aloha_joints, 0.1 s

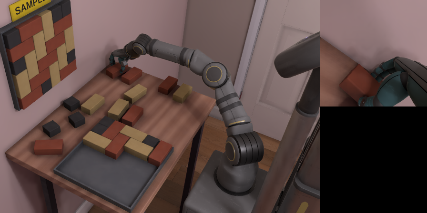R joints -135 -54 -124 57 -57 43 22, 678 -188 30, 13 -3 -99, 95 -27 13, 39, tips 13 14 104, 18 65 105, 3 66 105. Torso joints 358. Base. Camera -24 886 940, 31 -69 -66, -88 -47 7
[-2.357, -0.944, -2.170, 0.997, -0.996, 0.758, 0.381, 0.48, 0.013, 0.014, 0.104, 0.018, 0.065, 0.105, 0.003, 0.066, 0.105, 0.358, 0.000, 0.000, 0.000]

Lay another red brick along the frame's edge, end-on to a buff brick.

[-2.379, -0.907, -2.132, 0.922, -0.971, 0.850, 0.341, 0.30, 0.015, 0.039, 0.098, 0.017, 0.048, 0.101, 0.003, 0.056, 0.103, 0.359, 0.000, 0.000, 0.000]
